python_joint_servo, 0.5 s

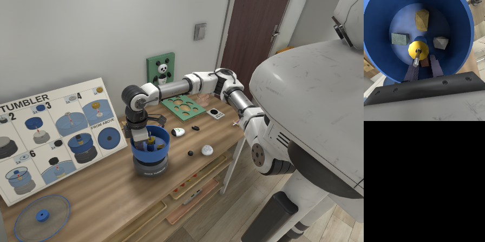R joints 18 92 -85 118 -86 93 -165, 563 280 110, 0 0 -100, -100 9 0, 29. Torso joints 594. Base. Camera 59 410 671, 66 -40 -63, -46 -89 8
arm.servo_j([0.321, 1.610, -1.489, 2.064, -1.492, 1.624, -2.879])
arm.gripper.move(0.029)
torso.move(0.594)
base.move(0.000, 0.000, 0.000)

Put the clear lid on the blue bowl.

arm.servo_j([0.293, 1.703, -1.378, 2.013, -1.360, 1.698, -2.754])
arm.gripper.move(0.048)
